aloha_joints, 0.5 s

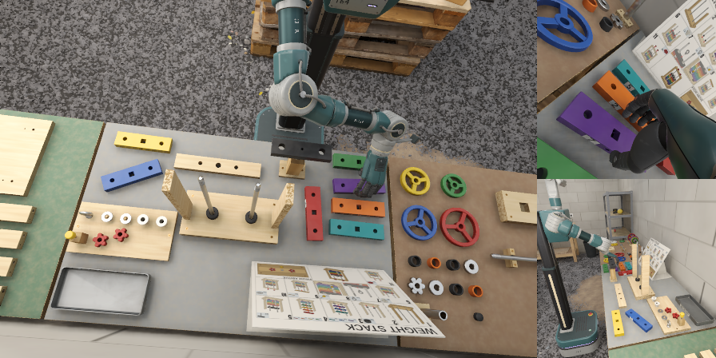R joints 59 -5 -108 83 21 -84 96, 436 181 44, 4 -15 -99, 99 11 2, 54, tips 15 12 125, 21 81 125, 4 81 126, -12 82 122, -27 84 109. Torso joints 761. Base. Camera 791 -202 933, -35 7 -93, -8 99 10
[1.027, -0.084, -1.893, 1.443, 0.374, -1.472, 1.679, 0.56, 0.015, 0.012, 0.125, 0.021, 0.081, 0.125, 0.004, 0.081, 0.126, -0.012, 0.082, 0.122, -0.027, 0.084, 0.109, 0.761, 0.000, 0.000, 0.000]

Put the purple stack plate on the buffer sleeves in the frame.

[0.903, -0.086, -1.810, 1.345, 0.268, -1.443, 1.580, 0.56, 0.015, 0.012, 0.124, 0.021, 0.081, 0.125, 0.004, 0.082, 0.126, -0.012, 0.082, 0.122, -0.027, 0.084, 0.109, 0.761, 0.000, 0.000, 0.000]
